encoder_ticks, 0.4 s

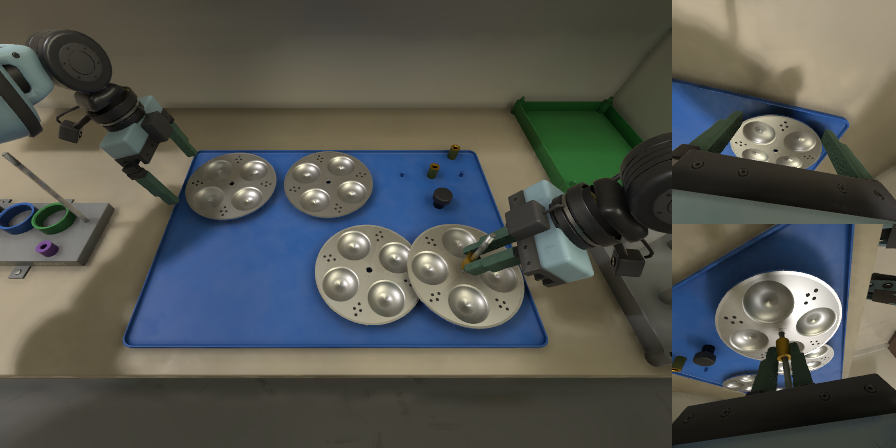R joints 112 72 -90 134 95 -59 -20, 385 -198 71, 9 50 -86, -98 18 0, 17. L joints 121 49 -100 84 105 -74 -58, 575 288 48, 0 -25 -97, 100 0 0, 110. Torso joints 391. Base. Head 0 56. Camera 191 0 443, 56 0 -83, 0 -100 0
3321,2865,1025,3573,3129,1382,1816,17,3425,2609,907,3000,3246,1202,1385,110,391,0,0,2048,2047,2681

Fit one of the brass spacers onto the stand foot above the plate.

3338,2867,977,3574,3102,1412,1819,41,3428,2610,908,3001,3247,1199,1385,110,390,0,0,2048,2047,2681
